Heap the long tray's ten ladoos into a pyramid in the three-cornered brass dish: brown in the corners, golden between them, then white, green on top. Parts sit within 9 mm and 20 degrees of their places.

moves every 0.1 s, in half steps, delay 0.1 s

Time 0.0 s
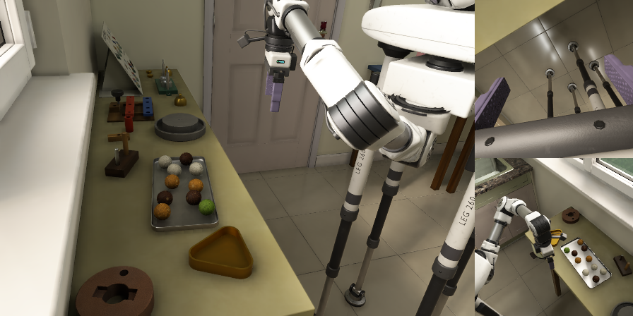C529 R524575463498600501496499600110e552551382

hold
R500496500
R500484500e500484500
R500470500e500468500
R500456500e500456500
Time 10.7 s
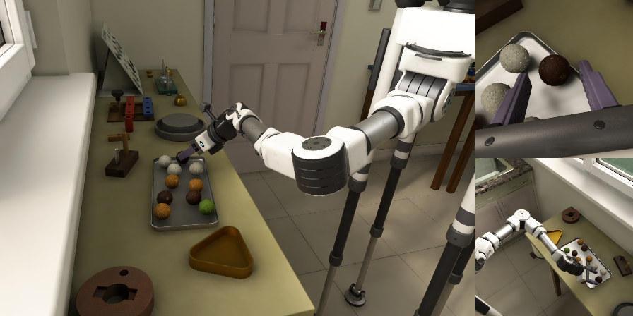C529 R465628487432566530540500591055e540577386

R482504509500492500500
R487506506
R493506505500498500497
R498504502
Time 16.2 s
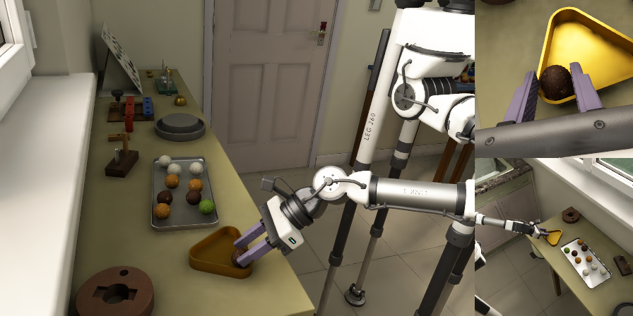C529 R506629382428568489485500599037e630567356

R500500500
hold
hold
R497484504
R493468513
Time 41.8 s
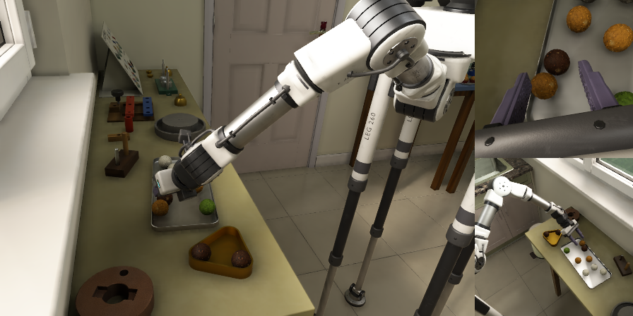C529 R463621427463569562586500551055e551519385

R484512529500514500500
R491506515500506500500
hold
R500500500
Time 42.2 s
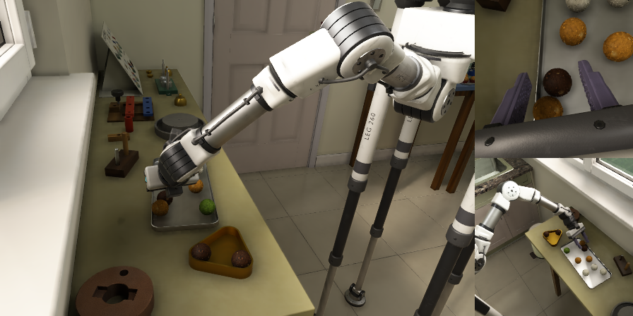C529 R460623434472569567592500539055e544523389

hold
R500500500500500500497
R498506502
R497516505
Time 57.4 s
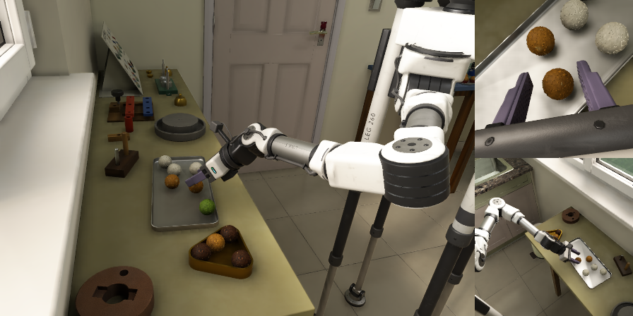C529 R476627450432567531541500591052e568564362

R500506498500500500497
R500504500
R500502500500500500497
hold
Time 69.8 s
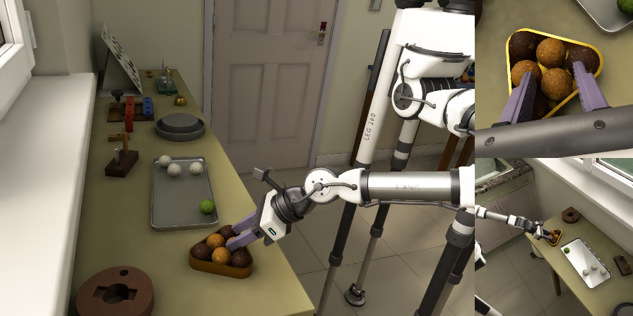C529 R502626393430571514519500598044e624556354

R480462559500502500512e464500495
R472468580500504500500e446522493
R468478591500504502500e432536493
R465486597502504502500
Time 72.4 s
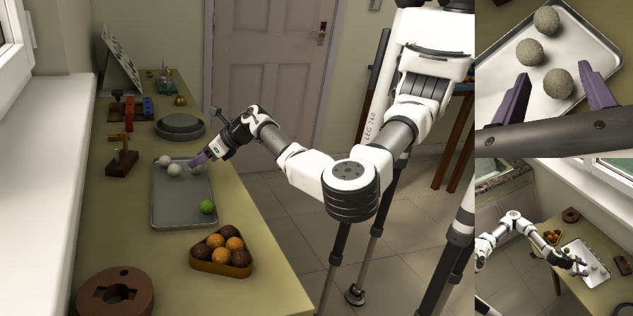C529 R474626472430567523531500595052e552583376

R498516500
R500510500500500500497
hold
R500502500500500500497
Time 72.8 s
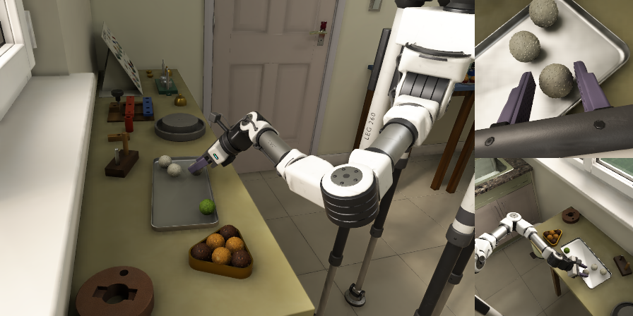C529 R474631472430567523531500595046e553586376

R500500500
R500500500500500500497
hold
R500500500500500500497
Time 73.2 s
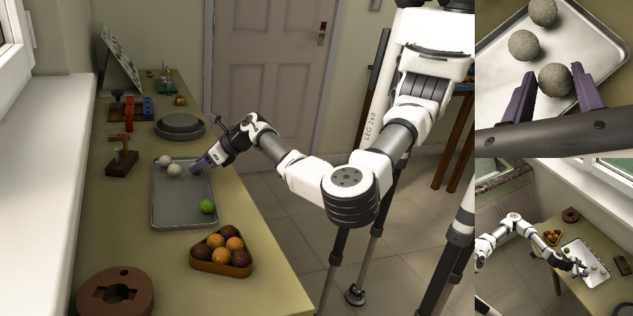C529 R474631472430567523531500595040e553586376

hold
R500496500
R501484496500500500496
R504468489500500500508e502474488
R513450466500496500500e518462473
R518440440500492500500e537456458
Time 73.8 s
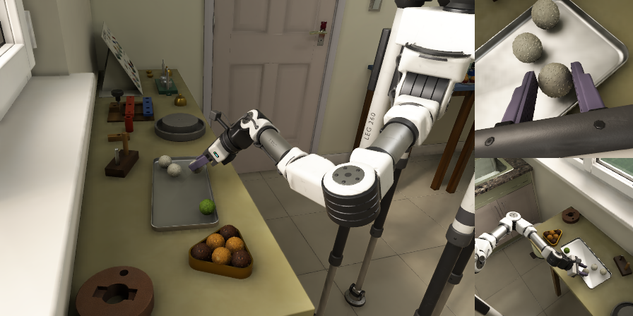C529 R474628472430567523531500595039e553584375

R526444420500490500500
R531456406500486500500
R535470397500484498500
R535478393500482498500e593476453
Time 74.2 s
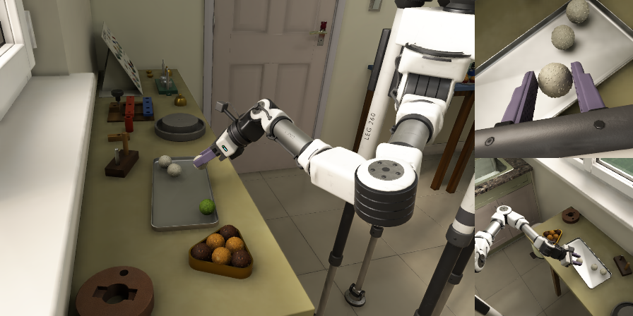C529 R479616456428567518524500597039e565576365

R536484391500482500500e598472458
R535490393500482500500
R535496393500482498500
R536500391498482498500
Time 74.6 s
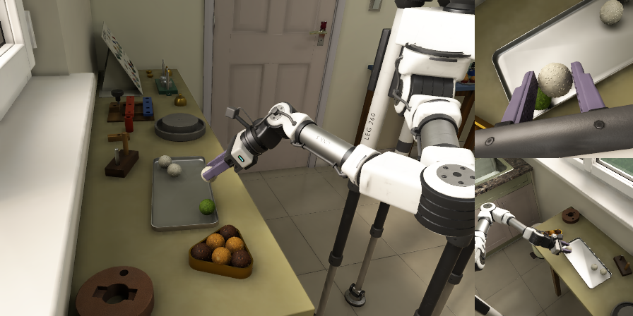C529 R487613434427567509512500599039e585572356

R536504391498482500500e603484486
R535506393500482500500e599484493
R532510400500486500500e592484498
R529514414500490498500
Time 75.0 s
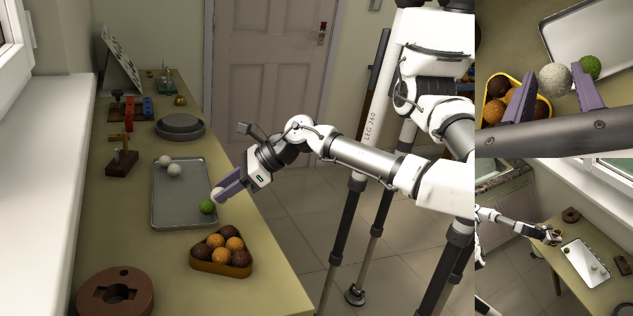C529 R494613411426568499499500600039e607569353

R521512437500494498500
R514510458500496500500
R506506479
hold
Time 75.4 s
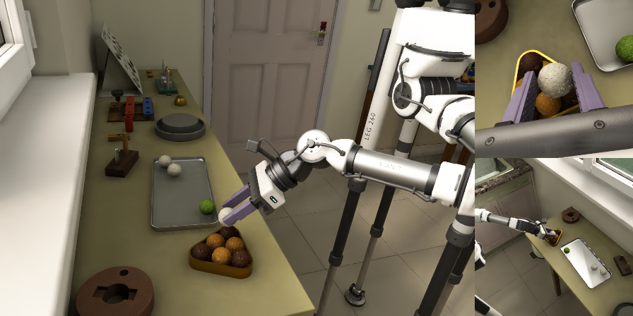C529 R499616397427568496494500600039e620567354

R500500500
hold
hold
R498508502
R496516501
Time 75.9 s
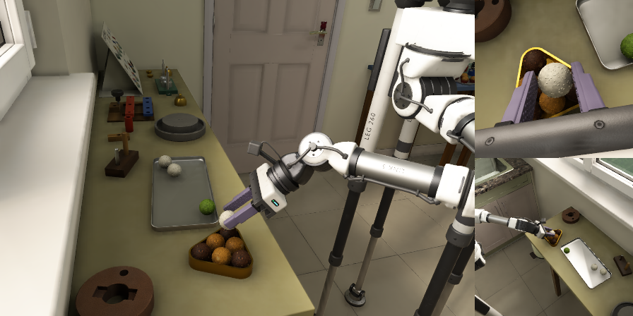C529 R499616396427568495493500600039e620567354

R496524501
R498526502
R500522502
R500514500500500500510
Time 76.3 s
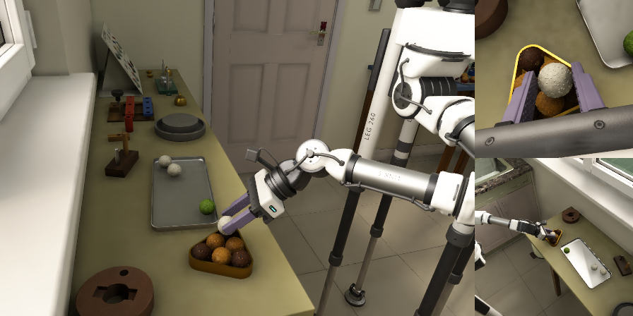C529 R498621396427568495493500600039e620571354

R500506500500500500505
R500502500
hold
hold
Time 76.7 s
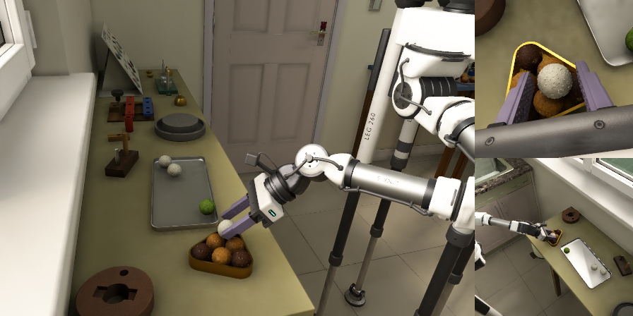C529 R498622396427568495493500600044e620573355

hold
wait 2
R500486502
R497470505e493474495
R487454524500502500500e471464492
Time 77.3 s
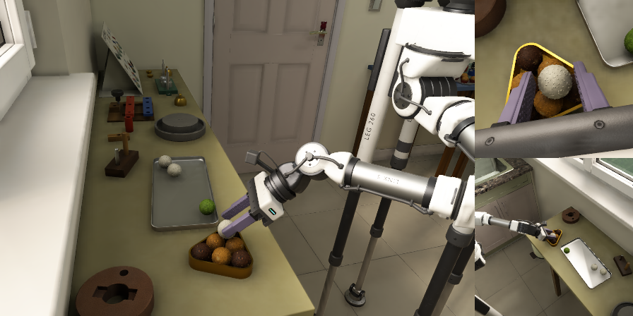C529 R498620397427568495493500600044e619570354

R475446544500504500511
R464454568500508500500
R455470581500510500500
R450488590500510500500e395502504
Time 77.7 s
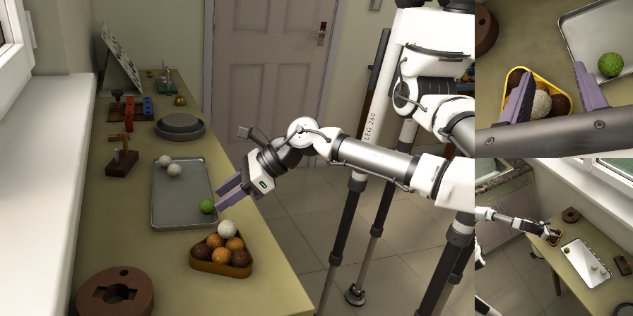C529 R491610409427568499498500600056e605567353

R449500592500510500500
R449508592500512500500
R451512592500514500500
R451518592500514500500e404518530
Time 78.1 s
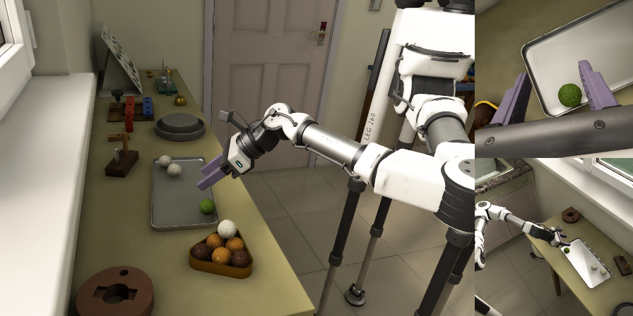C529 R482611426427568504505500600055e588568355

R452520590500514500500e407516537
R452522588500512500500e410516541
R452524588500512502500e415520546
R452528590500512502500e419522551
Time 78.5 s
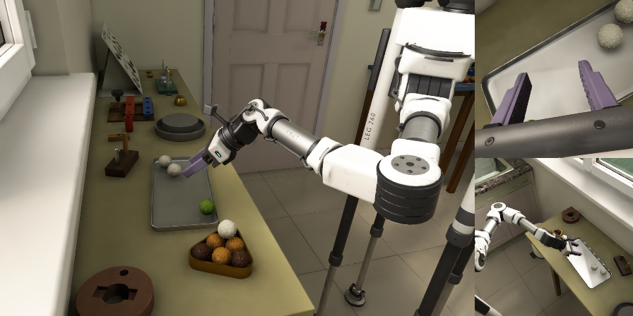C529 R471616448428568512516500599055e564573365

R454528589500510500500e422520556
R458526579500508500500e433516552
R464522566500508500500
R474516548
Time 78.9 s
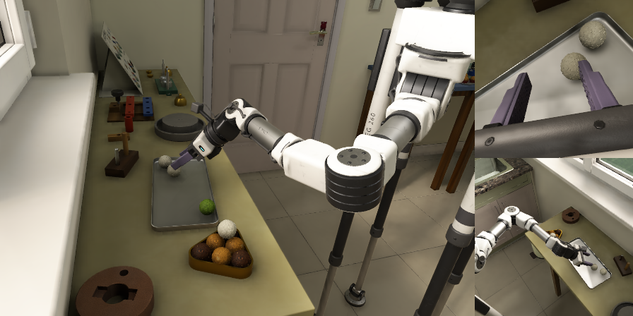C529 R462622464429568516522500597055e549576376

R483510533
R491504516
hold
hold
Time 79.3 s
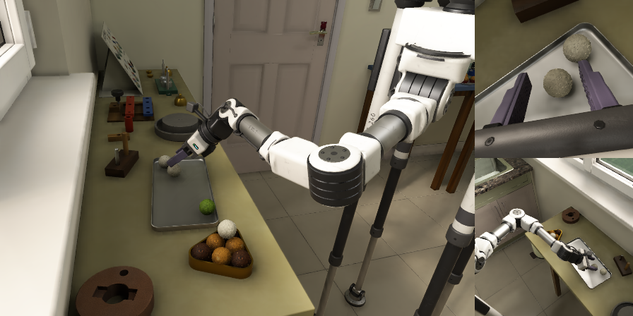C529 R459623469429568517523500597055e546578380

hold
R498510500500500500497
R496520499500500500496
R496530501
R496532501
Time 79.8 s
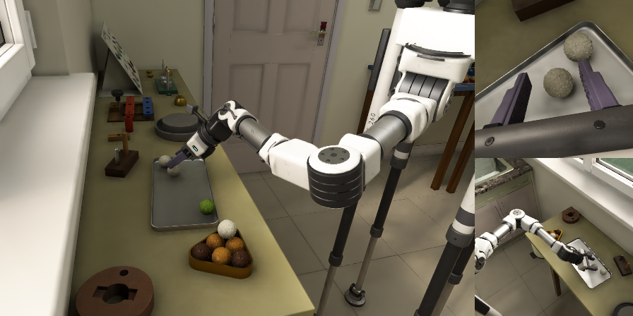C529 R459625469429568517523500597055e546579380

R498528500500500500497
R500518498
R500508500500500500497
R500504500
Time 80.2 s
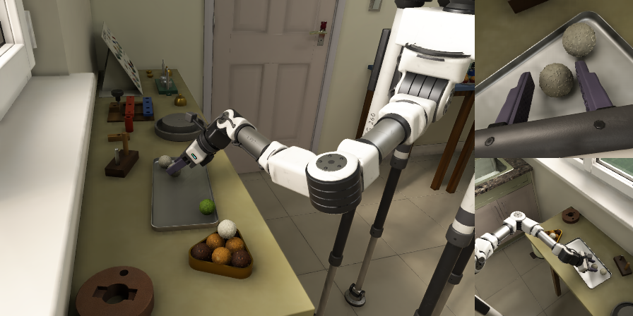C529 R458630469429568517523500597048e546582381

R500502500500500500497
hold
R502500500500500500497
hold
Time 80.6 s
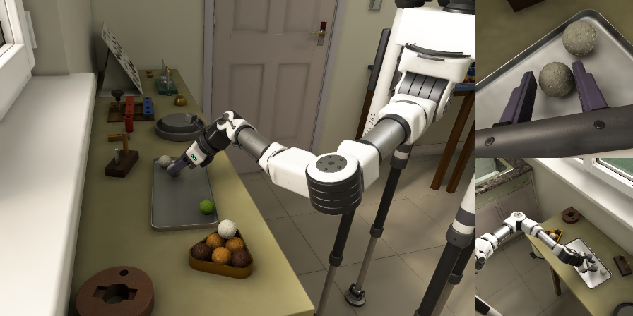C529 R458631469429568517523500597042e546583381

R500500500500500500497
hold
R500498500
R500484498500500500496
R502468490500500500508e502474488
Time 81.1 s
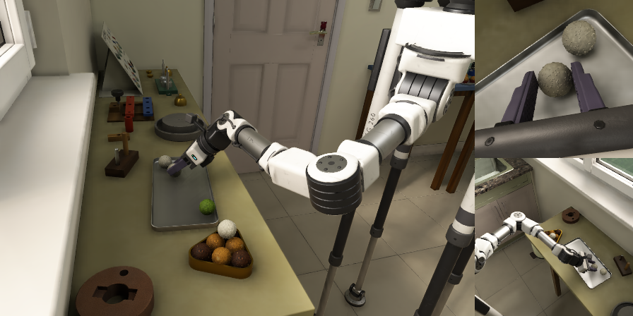C529 R459630469429568517523500597039e546582381

R508450469500496500500
R517442446500492500500
R525444423500486500500
R528452410500482498500e555470450
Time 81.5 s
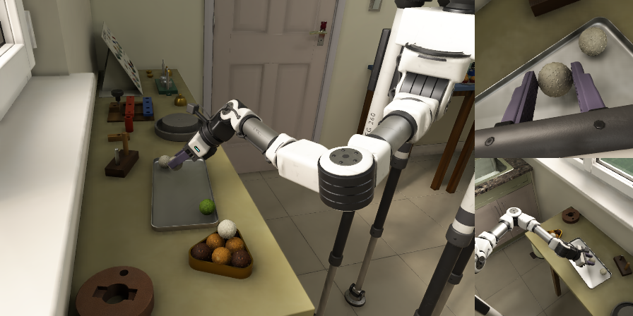C529 R462619458428568513518500598039e552576374

R532464402500480498500e563474449
R534470399500478498500e569476450
R538478399500478498500
R539484398500476498500
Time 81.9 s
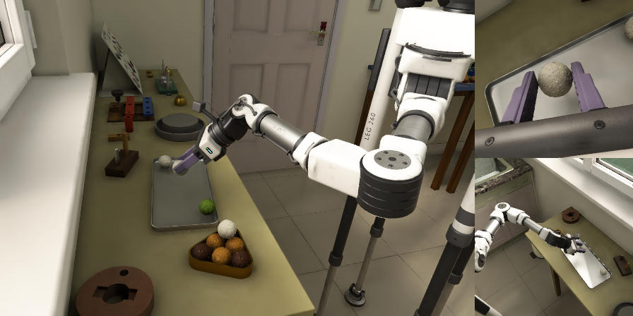C529 R468613440428569504505499600039e562572366

R541488398500476498500
R542492398498476498500e576488468
R544494399498476498500e577488472
R546498401500476500500e582490475
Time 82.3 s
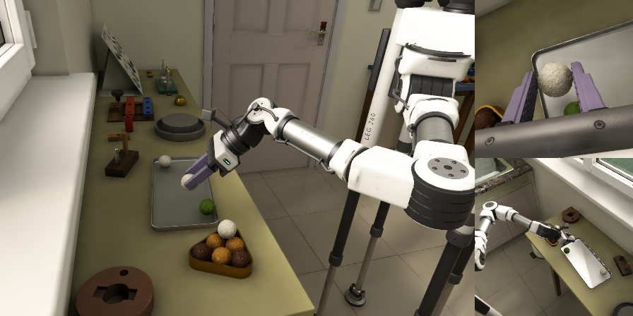C529 R478611416429570490485500599039e582569357

R550502402500478500500e587498481
R553506405500480498500e589498485
R553510417500484498500
R548510430498488498500
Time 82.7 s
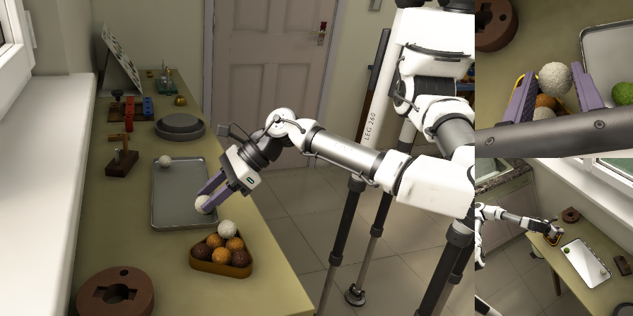C529 R487611399432570481473499596039e596569354

R538510450498492500500
R529508467
R515504485500498500500
hold
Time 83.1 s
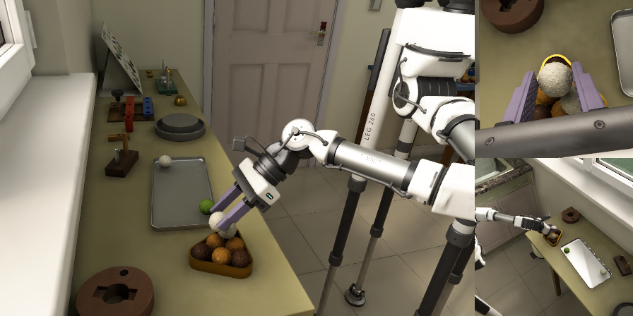C529 R495613389433570477468500595039e610570353

hold
hold
R495506497
R489512496
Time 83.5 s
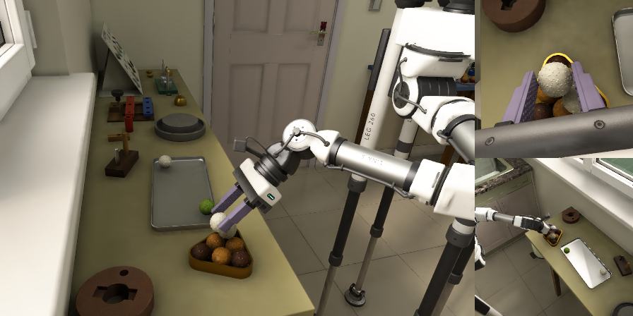C529 R494613389433571477468500595039e610570353

R485522495
R485530495
R491534496e491512502
R496530497e500514502
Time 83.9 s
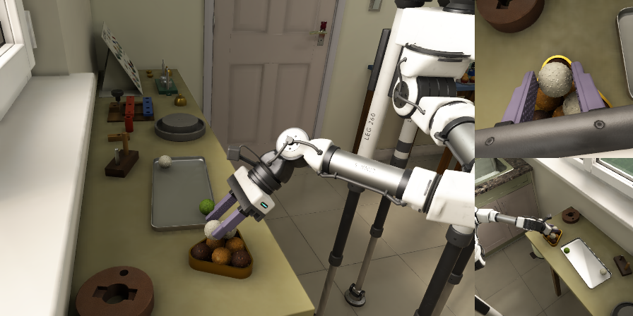C529 R492618388433571477468500595039e608572354

R500522500e502514502
R500514500500500500510e500508502
R500506500500500500505e500502500
R500502500
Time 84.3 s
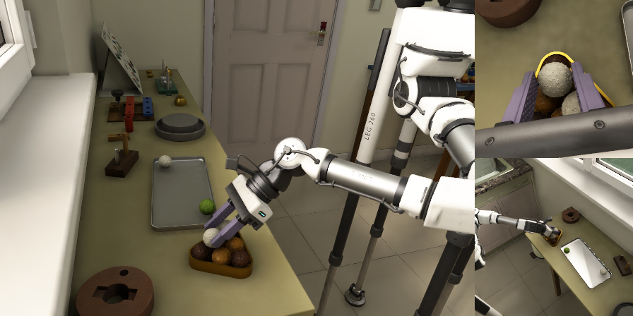C529 R491622388433571477468500595039e608575354

hold
hold
hold
R500484502
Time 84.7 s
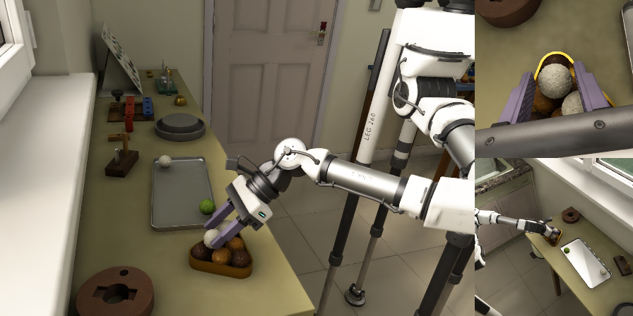C529 R491622388433570477468500595044e608575354

R496464507
R489444524500502500500
R479434547500504500511
R468442571500504502500e426470502
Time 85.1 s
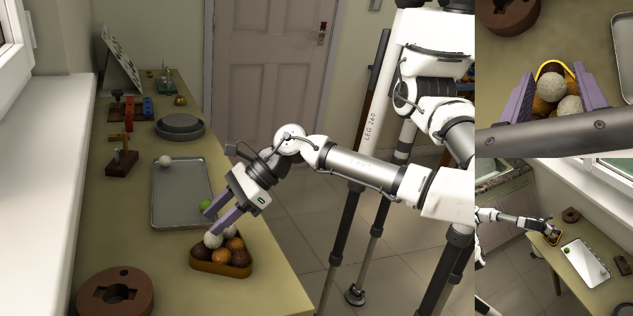C529 R490614391433571478469500595044e606571354

R460460590500506502500
R454480601500508502500
R453496603500508502500
R453506603500508502500
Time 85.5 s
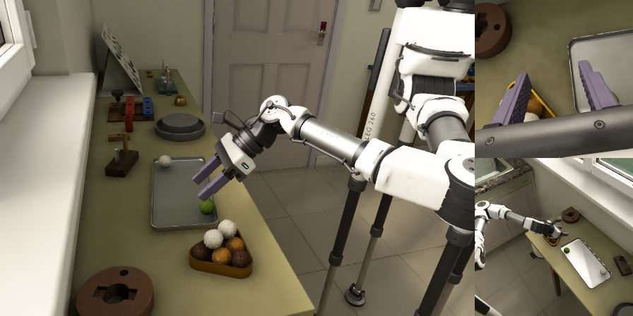C529 R481607410431570481473500596055e588568355

R455512603500508502500e399506537
R456516601499508504500
R456520601499508504500
R456524601500510502500
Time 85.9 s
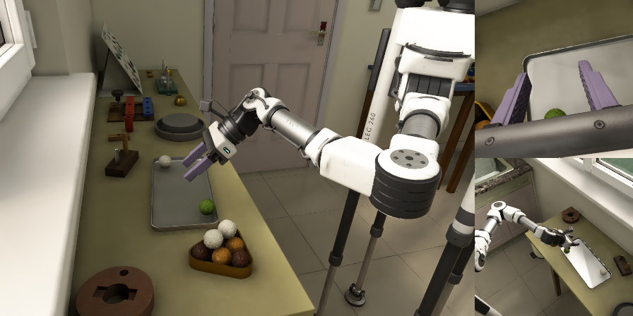C529 R471610434428568485479500598055e562571366

R456526601500510502500
R456528599499508504500
R456528599499508504500e427518569
R456530601500508502500e430514574
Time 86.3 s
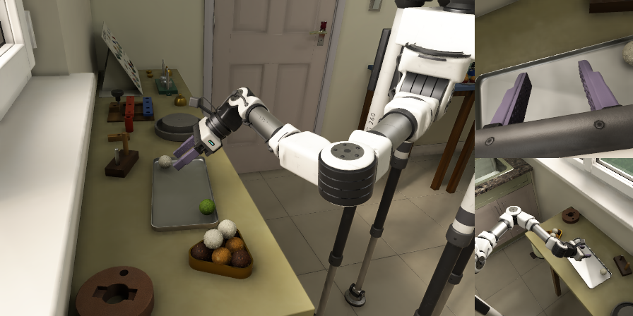C529 R462616455426567489485500599055e545575380

R456528599500508502500e436512575
R459528592500506502500e447516571
R464524579500506502500e456514569
R474518560e470510551
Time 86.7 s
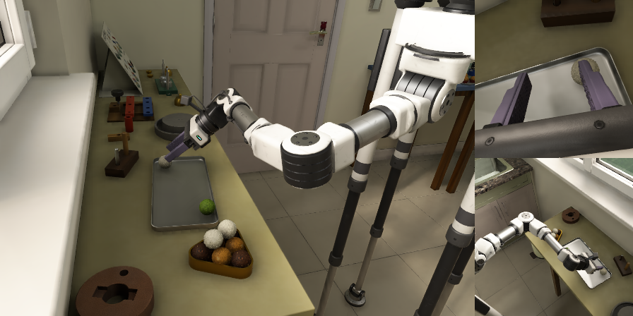C529 R453622474425566492490501599055e533578396

R484510540e481506535
R492504519e490502518
R497502505
hold
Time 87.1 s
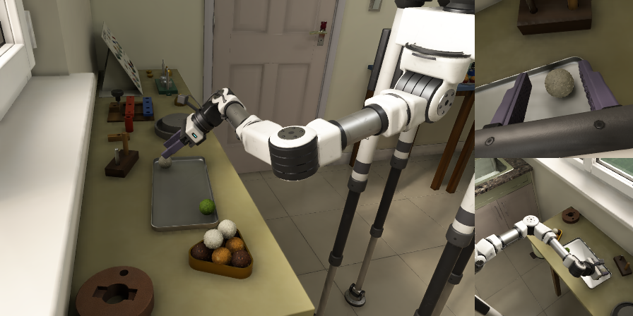C529 R451623480425566493491501600055e530579400

R500500500
R500500500500500500497
R496508499
R494518499500500500496
R494530499
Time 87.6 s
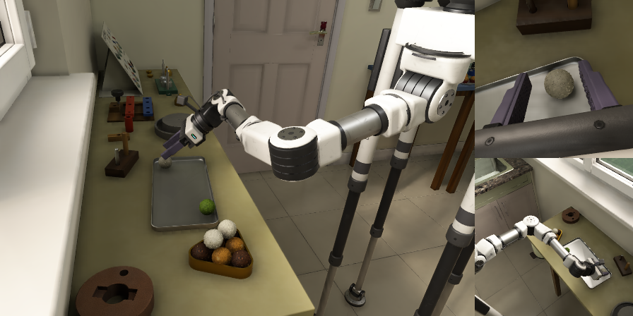C529 R450624480425566493491500600055e530579401

R496534501
R498526502502500500497
R500518500
R500510498500500500497
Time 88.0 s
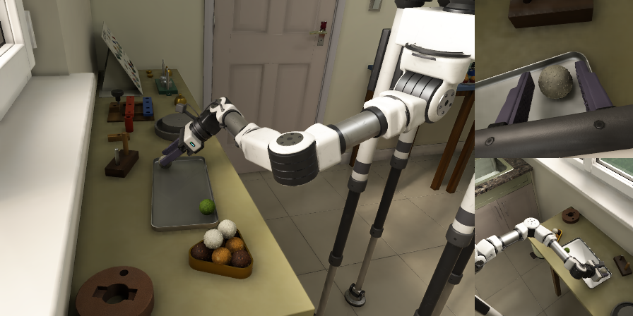C529 R449630480425566493491500600048e531582401

hold
R500500500500500500497
R500500500
R500500500500500500497
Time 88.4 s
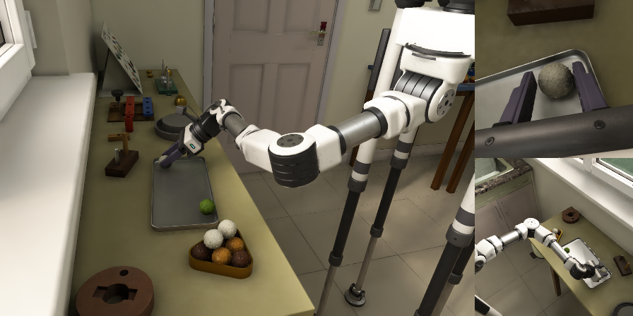C529 R450631480425566493491500600042e531583401

hold
R500500500500500500497
hold
R500498500
R503486496
R506470489
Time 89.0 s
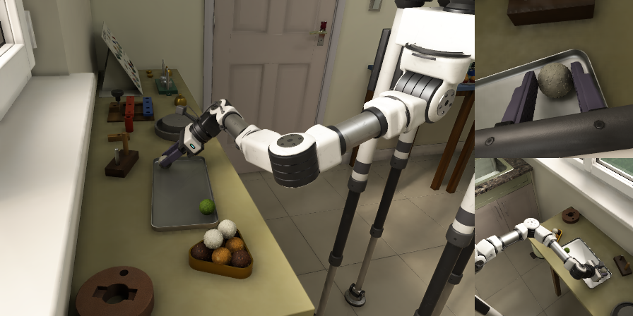C529 R450631480425566493491500600039e531583401

R516452469500504500500
R529444447500510500500
R539444428500514500500e552460412
R546452419500516498500e568460403
